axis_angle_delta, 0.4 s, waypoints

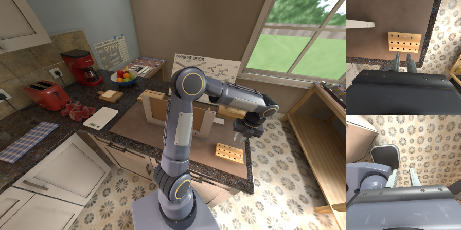R 201 -331 1125, -1 0 -100, 0 -100 0, 32. L 449 233 1091, -1 0 -100, 70 -72 -1, 18. Base. Head 65 45. Camera 5 74 1594, 30 64 -70, 91 -42 0

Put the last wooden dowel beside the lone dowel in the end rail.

right position: 0.0 0.0 0.0; gripper: 3.1
left position: 2.7 -6.4 -9.7; rotation: -0.75 -0.31 0.58 0.9
base: 0.0 0.0 0.0
head: -0.1 0.0
